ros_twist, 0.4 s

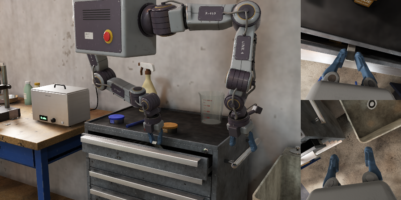R 161 -468 188, 34 0 -94, 1 -100 0, 64. L 161 -62 108, 23 6 -97, 23 -97 0, 18. Base. Camera -891 -1062 603, 70 68 -22, 70 -71 0

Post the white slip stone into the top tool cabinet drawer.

right_twist: {linear: {x: 0.000, y: 0.000, z: 0.000}, angular: {x: 0.00, y: 0.00, z: 0.00}}
right_gripper: {position: 0.064}
left_twist: {linear: {x: 0.027, y: 0.006, z: -0.063}, angular: {x: 0.05, y: -0.21, z: 0.00}}
left_gripper: {position: 0.000}
cmd_vel: {linear: {x: 0.000, y: 0.000}, angular: {z: 0.000}}
